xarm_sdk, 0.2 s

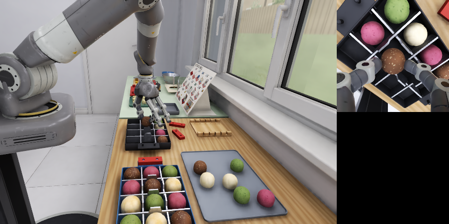R 469 171 85, 2 -3 -100, 48 -88 3, 37, tips 0 -31 176, 30 111 168, 0 29 178, -30 111 167. Base. Camera 182 -659 462, 40 84 -37, 91 -42 5
arm.set_servo_cartesian([468.5, 171.0, 84.7, 178.1, -0.1, 28.7])
arm.set_gripper_position(206)
arm.move_thumb(0.0, -31.1, 176.1)
arm.move_index(30.3, 110.5, 167.6)
arm.move_middle(0.0, 29.2, 178.4)
arm.move_ring(-30.3, 110.8, 167.4)
base.move(0.0, 0.0, 0.0)

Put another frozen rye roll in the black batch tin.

arm.set_servo_cartesian([469.3, 168.9, 75.5, 178.1, -0.1, 28.7])
arm.set_gripper_position(125)
arm.move_thumb(0.0, -26.9, 175.2)
arm.move_index(30.3, 110.4, 167.7)
arm.move_middle(0.0, 22.3, 176.4)
arm.move_ring(-30.3, 110.9, 167.3)
base.move(-0.1, 0.0, 0.0)
